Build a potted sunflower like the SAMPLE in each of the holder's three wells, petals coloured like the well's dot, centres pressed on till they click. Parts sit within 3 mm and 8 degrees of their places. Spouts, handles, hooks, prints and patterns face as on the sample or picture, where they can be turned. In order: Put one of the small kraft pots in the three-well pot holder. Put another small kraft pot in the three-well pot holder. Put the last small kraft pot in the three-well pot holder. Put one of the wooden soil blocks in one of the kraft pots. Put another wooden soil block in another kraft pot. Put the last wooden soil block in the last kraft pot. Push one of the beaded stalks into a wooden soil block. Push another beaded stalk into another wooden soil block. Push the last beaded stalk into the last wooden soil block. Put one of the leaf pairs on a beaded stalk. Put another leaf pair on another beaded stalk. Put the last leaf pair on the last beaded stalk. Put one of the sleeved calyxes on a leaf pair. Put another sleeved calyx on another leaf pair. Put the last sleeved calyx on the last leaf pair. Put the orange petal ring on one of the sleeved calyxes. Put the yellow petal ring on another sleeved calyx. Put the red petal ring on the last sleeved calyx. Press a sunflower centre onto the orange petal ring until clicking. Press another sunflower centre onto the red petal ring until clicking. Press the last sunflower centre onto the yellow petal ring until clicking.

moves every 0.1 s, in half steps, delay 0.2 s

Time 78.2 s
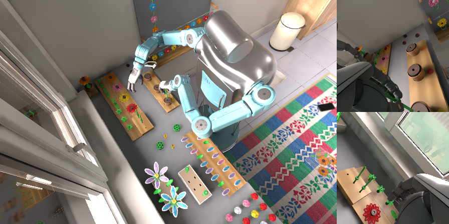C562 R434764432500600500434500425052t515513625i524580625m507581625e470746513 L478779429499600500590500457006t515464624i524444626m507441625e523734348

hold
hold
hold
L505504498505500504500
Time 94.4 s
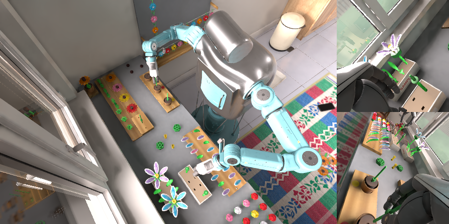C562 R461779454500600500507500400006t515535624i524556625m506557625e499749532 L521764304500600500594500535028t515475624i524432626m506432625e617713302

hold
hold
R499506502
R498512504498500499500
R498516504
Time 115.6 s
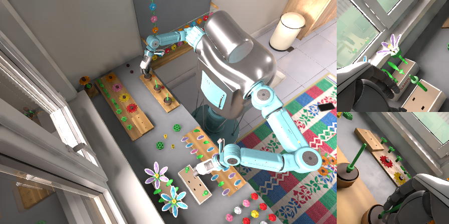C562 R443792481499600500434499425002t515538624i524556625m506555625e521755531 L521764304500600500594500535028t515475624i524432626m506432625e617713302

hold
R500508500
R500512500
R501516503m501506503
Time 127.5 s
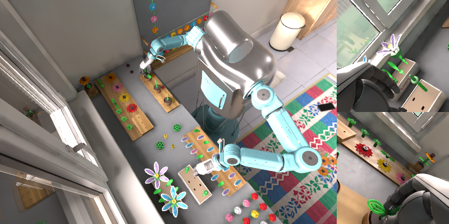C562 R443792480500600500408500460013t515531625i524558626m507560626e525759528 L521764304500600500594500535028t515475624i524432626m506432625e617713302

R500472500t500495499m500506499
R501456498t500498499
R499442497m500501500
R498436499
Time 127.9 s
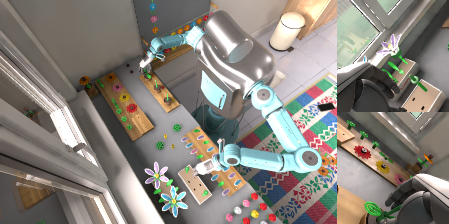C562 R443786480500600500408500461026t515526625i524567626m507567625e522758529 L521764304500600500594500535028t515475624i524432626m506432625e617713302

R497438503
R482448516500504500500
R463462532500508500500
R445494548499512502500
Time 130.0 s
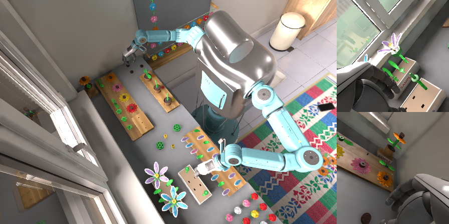C562 R411789500497600500403497476026t515526624i524567626m507567625e503755528 L525764303500600500593500538028t515475624i524432626m506432625e621713305

B499487561
B500488561
B500489554
B500492541
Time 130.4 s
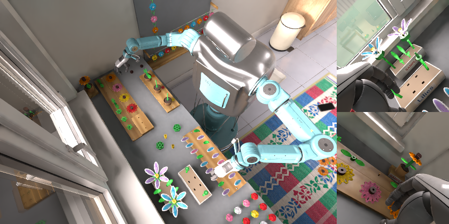C562 R399789474497600499409497459026t515526624i524568626m507567625e485755518 L547764301500600500584500554028t515475624i524432626m506432625e640713319

B500496523
hold
hold
hold
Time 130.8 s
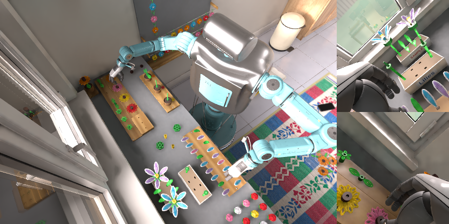C562 R395789461497600499413497451026t515526624i524568626m507567625e477755512 L557764301500600500580500560028t515475624i524432626m506432625e648713327

hold
hold
R480500509500502500500
R455502520500504500500
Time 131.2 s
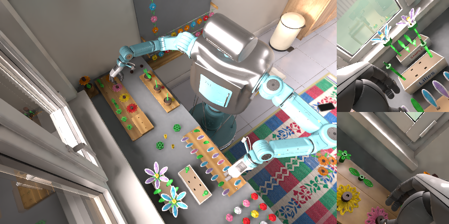C562 R395789462497600499412497452026t515526624i524568626m507567625e477755512 L556764301500600500580500560028t515475624i524432626m506432625e648713326

R430502530499508502500
R414504538499510502500
R406504541499514502500
R404510543499514502500
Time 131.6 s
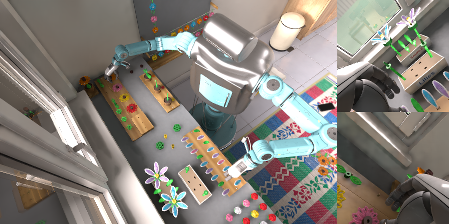C562 R382790468497600499410496456026t515526624i524568626m507567625e469752510 L556764301500600500580500560028t515475624i524432626m506432625e648713326

R409524541500514503500
R418536536500512503500
R445544525
R471542513
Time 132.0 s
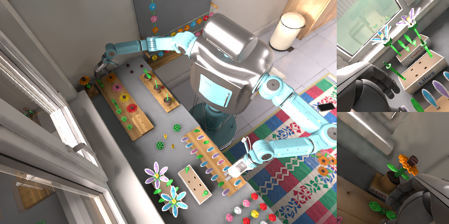C562 R363794476496600498406496465026t515526624i524568626m507567625e457747502 L556764301500600500580500560028t515475624i524432626m506432625e648713326

R490528502
R497512500
R500502500
hold
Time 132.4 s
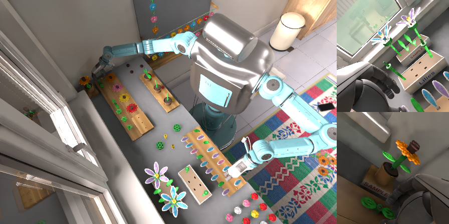C562 R359800478496600498406495466026t515526624i524568626m507567625e454747497 L556764301500600500580500560028t515475624i524432626m506432625e648713326

R497502497
R484516484500502500500
R476532472
R481538476
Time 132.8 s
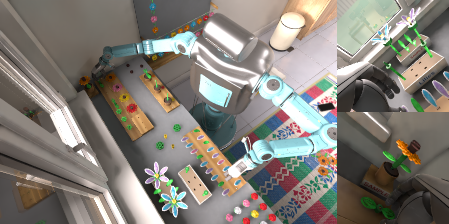C562 R358802477496600498406495466026t515526624i524568626m507567625e452747495 L556764301500600500580500560028t515475624i524432626m506432625e648713326

R492534491
R500520500
hold
R500502500
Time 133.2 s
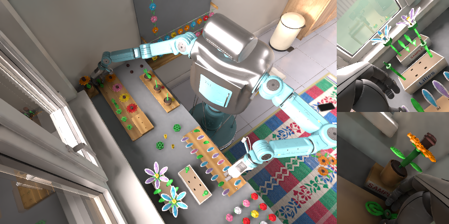C562 R355808474496600498406495466026t515526624i524568626m507567625e449748489 L556764301500600500580500560028t515475624i524432626m506432625e648713326

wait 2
Rt500503500i500495500m500497500
Rt500505500i500493500m500495500
Ri500493500m500495500
Rt500505500i500493499m500495500
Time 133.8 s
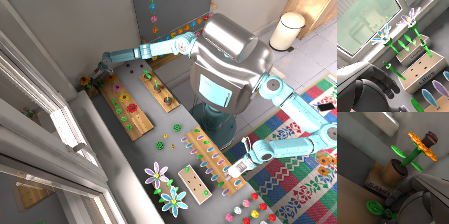C562 R355808474496600498406495466023t515527624i524565626m507566625e449748488 L556764301500600500580500560028t515475624i524432626m506432625e648713326

Rt500505500i500493499m500495500
Rt500505500i500494500m500495500
Rt500505500i499499500m500494500
Rt501504499i499499499m500498499
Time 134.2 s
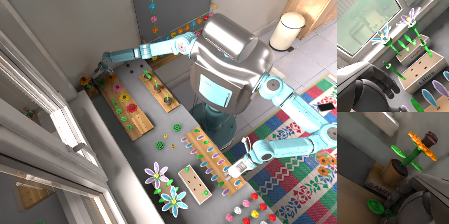C562 R355808474496600498406495466012t515532625i525557625m507560626e449748488 L556764301500600500580500560028t515475624i524432626m506432625e648713326

R500502500t501506498i499498498
R500496500
R500488500t500508498i499495499m499496499
R500482500
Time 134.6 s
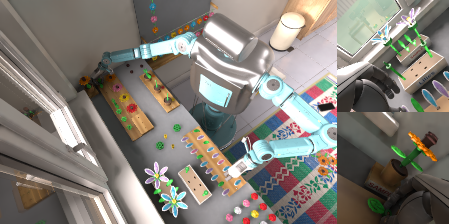C562 R355808474496600498406495466010t515533625i524557625m507559626e449748489 L556764301500600500580500560028t515475624i524432626m506432625e648713326

R502480501
R511480509
R521476515
R529472519
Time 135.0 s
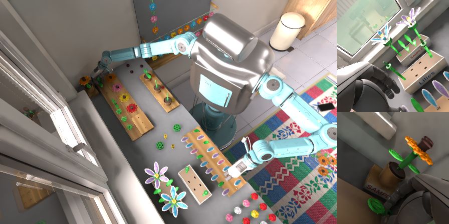C562 R356804474495600499406495466009t515533625i524556626m506558626e451747492 L556764301500600500580500560028t515475624i524432626m506432625e648713326

R530462517
R527444505
R527428489
R544426472
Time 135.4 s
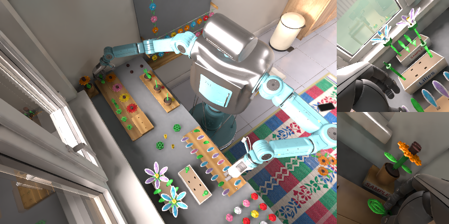C562 R362797477495600498406495467009t515533625i524556626m506558626e457747502 L556764301500600500580500560028t515475624i524432626m506432625e648713326

R565430460500502500500
R578438453
R581446450
R569462458500502497500
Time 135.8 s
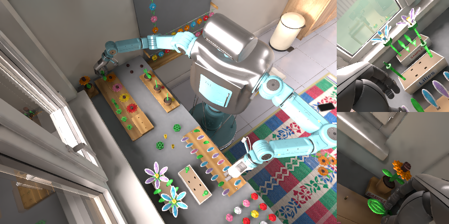C562 R372782471494600499406494467009t515533625i524556626m506558626e464747509 L556764301500600500580500560028t515475624i524432626m506432625e648713326

R550474469
R525486482498500499500
hold
hold
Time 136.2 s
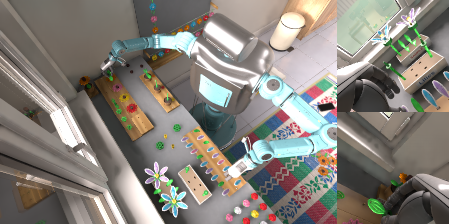C562 R385774463495600499405495469009t515533625i524556626m506558626e468749511 L556764301500600500580500560028t515475624i524432626m506432625e648713326

R500500500
hold
B497506500
B493517500
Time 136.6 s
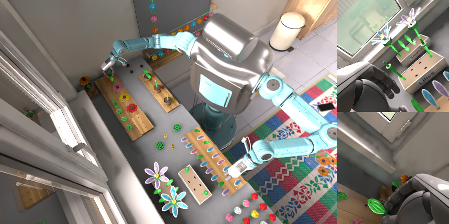C562 R386774463495600498405495468009t515533625i524556626m506558626e468749511 L556764301500600500580500560028t515475624i524432626m506432625e648713326

B488528500
B483538500
B479547500
B477553500
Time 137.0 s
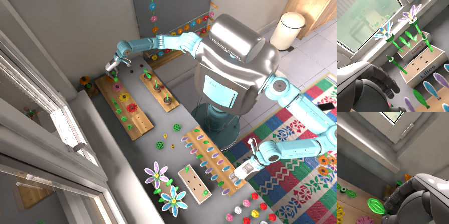C562 R397774460495600498405495468009t515533625i524556626m506558626e479749508 L568764298500600500580500560028t515475624i524432626m506432625e660713323

B475557501
B474558501
B475556500
Rt499507498m500496498 B477552500
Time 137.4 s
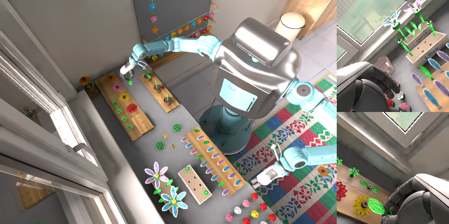C562 R423774453495600498405495468009t515533625i524556626m506558626e505749501 L594764291500600500580500560028t515475624i524432626m506432625e686713317

B480546500
B484538500
B488528500
B492517500
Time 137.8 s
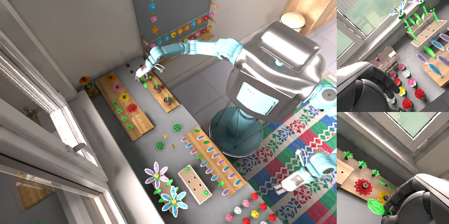C562 R445773447495600498405495468009t514532625i524555626m506558626e527749495 L616764285500600500580500560028t515475624i524432626m506432625e708713311

hold
hold
hold
hold
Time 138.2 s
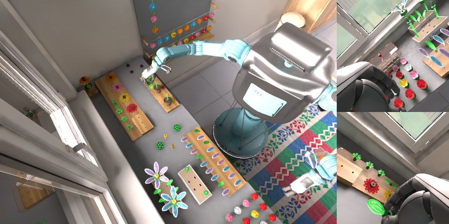C562 R450774446495600498405495468009t514532625i524555626m506558626e532749494 L621764284500600500580500560028t515475624i524432626m506432625e712713310

hold
hold
R501500498
R517490489
R538480477
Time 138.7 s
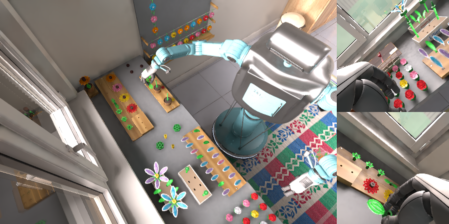C562 R449774446495600498405495468009t514532625i524555626m506558626e531749494 L620764284500600500580500560028t515475624i524432626m506432625e712713310

R558468465
R573462454
R582472449501502498500
R578488450
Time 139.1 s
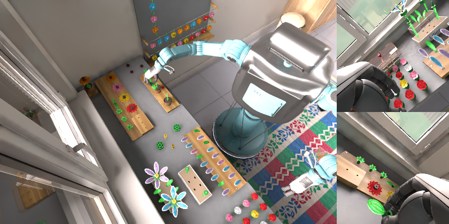C562 R459769440495600498405494468009t514532625i524555625m506558626e533750494 L620764284500600500580500560028t515475624i524432626m506432625e712713310

R555510465
R527528483
R509526495
R503514497498500499500t501507498
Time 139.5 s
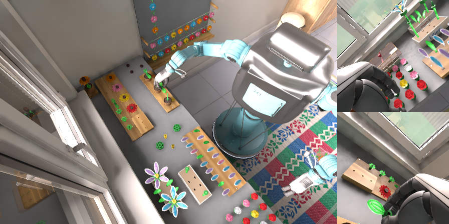C562 R472768431495600499405495469009t514532625i524555625m506558626e536752494 L620764284500600500580500560028t515475624i524432626m506432625e712713310

hold
hold
hold
hold
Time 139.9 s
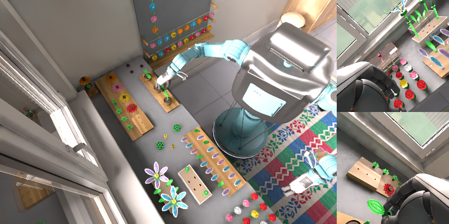C562 R473771431495600498405495469009t514532625i524555625m506558626e537753494 L620764284500600500580500560028t515475624i524432626m506432625e712713310

hold
hold
R499500502
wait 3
R514504493500492500500
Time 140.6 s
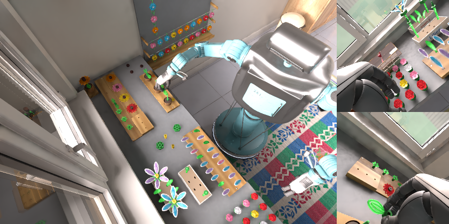C562 R473770431495600498405495469009t514532625i524555625m506558626e537753494 L620764284500600500580500560028t515475624i524432626m506432625e712713310

R524508486500484500500
R527510486500482500500
R522512490500486500500
R514512493500490500500
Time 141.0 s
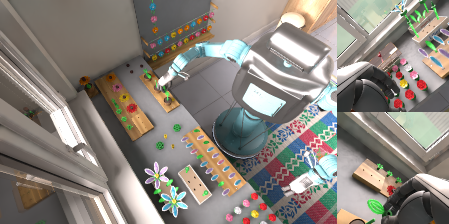C562 R477772429495600498408495461009t514532625i524555626m506558626e539754495 L620764284500600500580500560028t515475624i524432626m506432625e712713310

R505514497
R501514498
R500514500
R500512500
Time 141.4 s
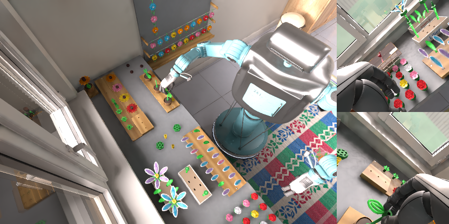C562 R479775428495600498410495457009t514532625i524555625m506558626e541755495 L620764284500600500580500560028t515475624i524432626m506432625e712713310

R500510500
hold
hold
hold
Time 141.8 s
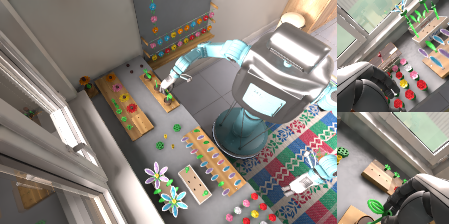C562 R479777428496600498410495457009t514532625i524555625m506558626e542756495 L620764284500600500580500560028t515475624i524432626m506432625e712713310

R500518500
R500540500
R502554501e520508504
R502558501e522508502
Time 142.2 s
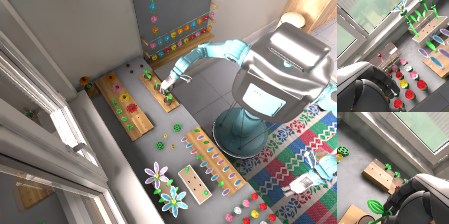C562 R479781428496600498410495457009t514532625i524555626m506558626e544757495 L620764284500600500580500560028t515475624i524432626m506432625e712713310

R502552501e520512498
R500540500500500500500e514510496
R500522500e508506496
hold
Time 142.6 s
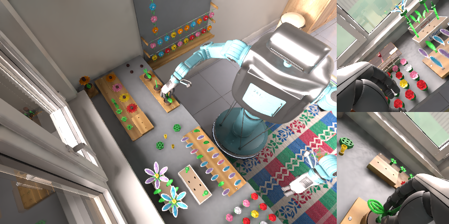C562 R479791428496600498410495457009t514532625i524555626m506558626e548759495 L620764284500600500580500560028t515475624i524432626m506432625e712713310

hold
hold
Rt501505499i500498499m500498499
Rt500502500i500499500m500499500
Rt500499500i500501500m500501500
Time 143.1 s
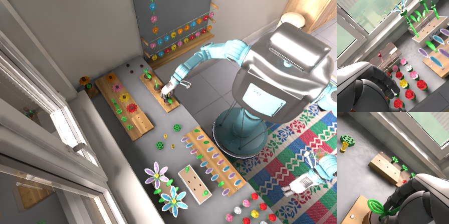C562 R479792428496600498410495457009t514532625i524555625m506558626e548759495 L620764284500600500580500560028t515475624i524432626m506432625e712713310

Rt500499500i500501500m500501500
Rt500498500i500502500m500502500
Rt500498500i500503500m500503500
Rt500495500i500507500m500506500
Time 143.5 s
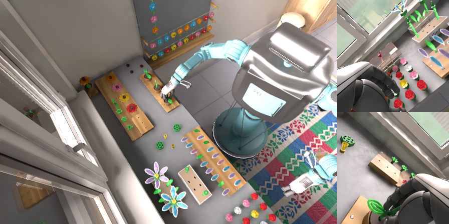C562 R479792428496600498410495457013t514530625i524557626m506559626e548759495 L620764284500600500580500560028t515475624i524432626m506432625e712713310

Rt501491500i500513500m500511500
Rt501487500i500516500m500514500
Rt501486500i500516500m500515500
Rt500492499
